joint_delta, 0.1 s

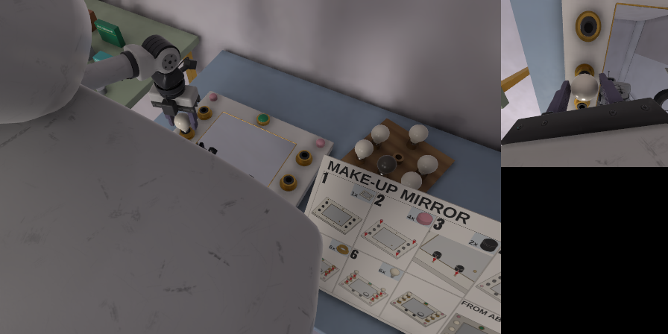R joints -99 97 102 115 89 76 -33, 568 302 84, 1 1 -100, 30 -95 0, 53. Torso joints 675. Base. Camera 164 -209 787, 44 33 -83, 53 -85 -6

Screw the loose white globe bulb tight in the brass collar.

R502504501500498500213500 T499 B500500500
